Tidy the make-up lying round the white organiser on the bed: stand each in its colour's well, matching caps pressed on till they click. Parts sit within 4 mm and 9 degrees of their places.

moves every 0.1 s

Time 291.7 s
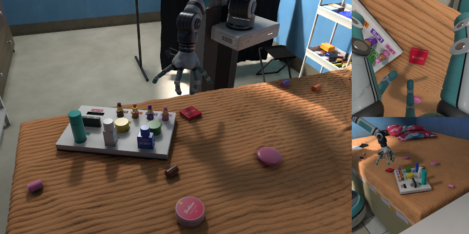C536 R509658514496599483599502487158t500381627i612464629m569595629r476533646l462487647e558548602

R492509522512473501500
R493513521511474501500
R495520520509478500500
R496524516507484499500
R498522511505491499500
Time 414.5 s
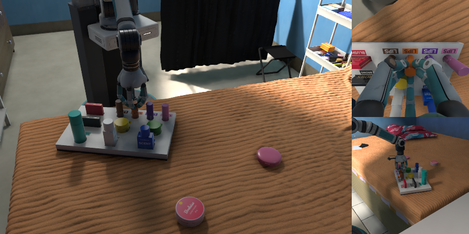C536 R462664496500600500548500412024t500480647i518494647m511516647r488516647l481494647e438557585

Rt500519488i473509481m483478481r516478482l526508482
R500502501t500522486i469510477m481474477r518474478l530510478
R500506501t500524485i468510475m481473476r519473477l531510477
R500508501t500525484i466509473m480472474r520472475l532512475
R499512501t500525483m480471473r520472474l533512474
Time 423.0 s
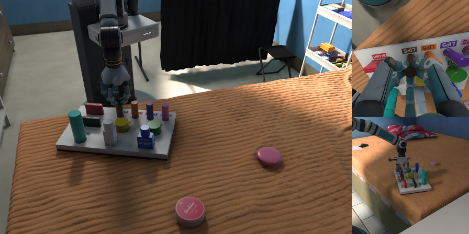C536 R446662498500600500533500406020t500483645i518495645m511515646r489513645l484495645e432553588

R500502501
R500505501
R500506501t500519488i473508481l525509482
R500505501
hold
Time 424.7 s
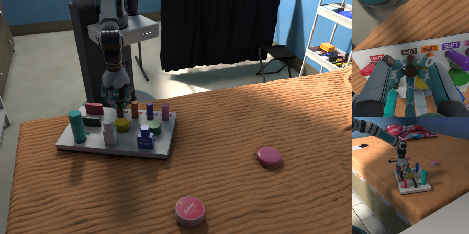C536 R447665498500600500533500406028t500478646i522494646m514518646r486517645l480493645e432554587

Rl497499501
R500498501t500498500m501502500r499502501l497499501
R500493501t500498501i501499501r499502501l497499501
R500487501t500498501i501499501r499502501
R499477501m500501501l498500501
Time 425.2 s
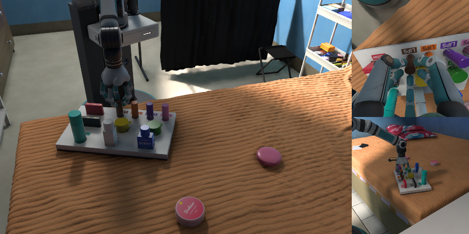C536 R447662498500600500533500406034t500475646i524493646m515520646r485519646l477492646e432553588

R499469502r500502501
R497459508r500501501
R495453515
R492452522
R491456527
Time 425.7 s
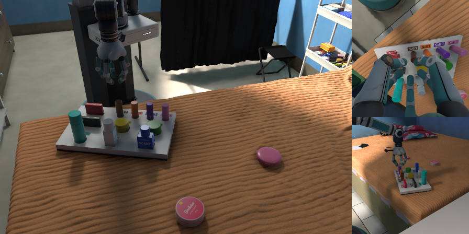C536 R444639505500600500533500406035t500475646i524492646m515521647r485521647l476492647e429544599

R492467528
R493480525
R495494517
R497503509
hold
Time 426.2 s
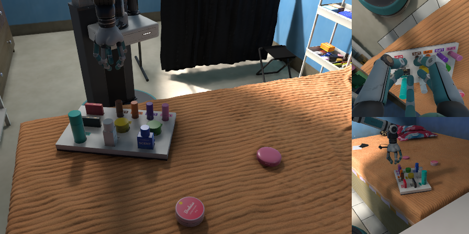C536 R441633515500600500533500406035t500475646i524492646m515521647r485521647l476492647e427537610

hold
hold
hold
hold
hold
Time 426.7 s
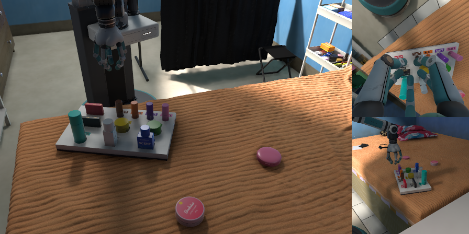C536 R441633515500600500533500406035t500475646i524492646m515521647r485521647l476492647e427537610

hold
hold
hold
hold
hold
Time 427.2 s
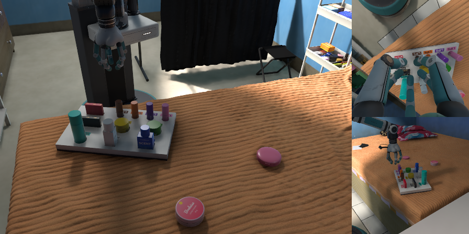C536 R441633515500600500533500406035t500475646i524492646m515521647r485521647l476492647e427537610

done
